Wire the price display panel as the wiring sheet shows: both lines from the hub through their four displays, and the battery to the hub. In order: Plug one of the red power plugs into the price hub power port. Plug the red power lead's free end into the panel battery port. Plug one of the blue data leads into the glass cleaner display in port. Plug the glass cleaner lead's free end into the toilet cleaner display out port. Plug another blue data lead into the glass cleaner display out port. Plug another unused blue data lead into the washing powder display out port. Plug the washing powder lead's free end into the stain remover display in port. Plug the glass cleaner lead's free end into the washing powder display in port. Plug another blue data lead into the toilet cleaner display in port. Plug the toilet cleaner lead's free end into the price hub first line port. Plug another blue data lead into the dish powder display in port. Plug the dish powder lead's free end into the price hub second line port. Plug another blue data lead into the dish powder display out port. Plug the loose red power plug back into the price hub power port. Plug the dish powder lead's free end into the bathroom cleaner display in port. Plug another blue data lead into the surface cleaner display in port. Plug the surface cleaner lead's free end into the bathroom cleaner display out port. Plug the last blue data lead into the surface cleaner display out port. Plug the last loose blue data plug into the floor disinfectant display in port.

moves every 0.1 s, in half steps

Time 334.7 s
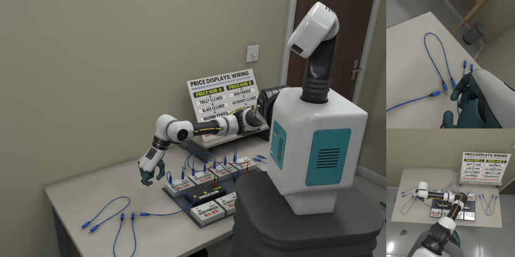C525 R467690542508599515429516431010t518529607i518564608m507543574r490540566l479539560e553644580

B485484532
B488488524
B492492516
hold
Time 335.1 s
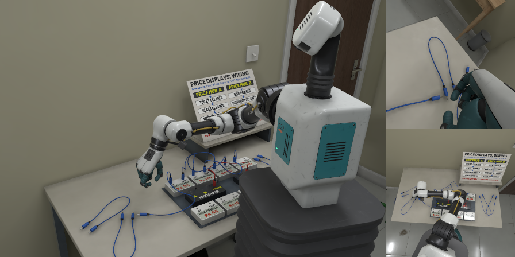C525 R466690540507599516434516427010t518529607i518564608m507543574r490540566l479539560e549644584

hold
hold
hold
hold
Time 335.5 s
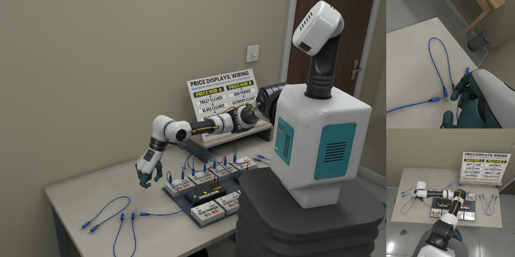C525 R465690539507598516435516426010t518529607i518564608m507543574r490540566l479539560e549643584

hold
hold
hold
hold
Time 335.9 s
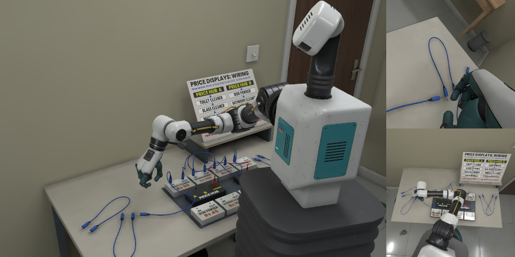C525 R465690540507599516435516426010t518529607i518564608m507543574r490540566l479539560e549643584

R498502496500492503500
R497508498500484503500
R496514499499476504500
R496516499499472507500
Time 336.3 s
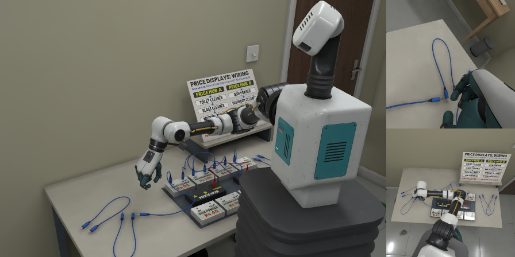C525 R465692540503599516442515420010t518529607i518564608m507543574r490540566l479539560e548644584

R495516496500468510500
R494514495499468512500
R492512494496468512500
R492512494497468513500
